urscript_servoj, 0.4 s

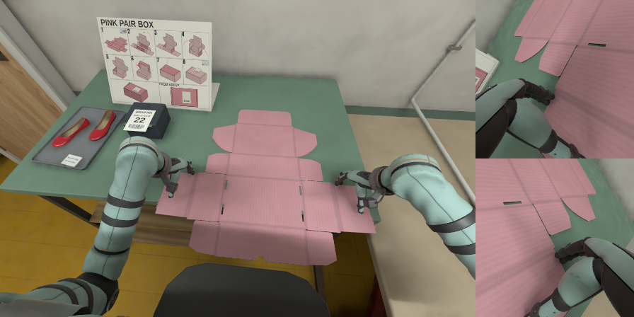R joints 12 49 -15 121 74 -97 46, 392 -278 872, -19 -8 -98, 92 34 -20, 81, tips 13 -10 103, 18 89 104, 4 90 105. L joints 11 13 -5 123 63 -126 42, 388 206 872, -19 6 -98, -92 33 20, 81, tips 13 10 103, 18 -89 104, 4 -90 105. Torso joints 288. Base. Head 6 50. Camera 108 7 1407, 58 6 -81, 10 -100 -1
servoj([0.2062, 0.8630, -0.2672, 2.1107, 1.2865, -1.6904, 0.8001]) # right
rq_move(0) # right
set_thumb([0.013, -0.010, 0.103]) # right
set_index([0.018, 0.089, 0.104]) # right
set_middle([0.004, 0.090, 0.105]) # right
servoj([0.1835, 0.2347, -0.0835, 2.1526, 1.0996, -2.1957, 0.7412]) # left
rq_move(0) # left
set_thumb([0.013, 0.010, 0.103]) # left
set_index([0.018, -0.089, 0.104]) # left
set_middle([0.004, -0.090, 0.105]) # left
set_torso([0.288])
set_base([0.000, 0.000, 0.0000])
set_head([0.0987, 0.8660])

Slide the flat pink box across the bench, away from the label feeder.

servoj([0.3065, 0.9336, -0.2564, 2.1372, 1.4363, -1.7860, 0.8998]) # right
set_middle([0.003, 0.090, 0.105]) # right
servoj([0.2970, 0.2456, -0.0430, 2.1800, 1.3182, -2.4529, 0.9483]) # left
set_base([0.000, 0.000, -0.0001])
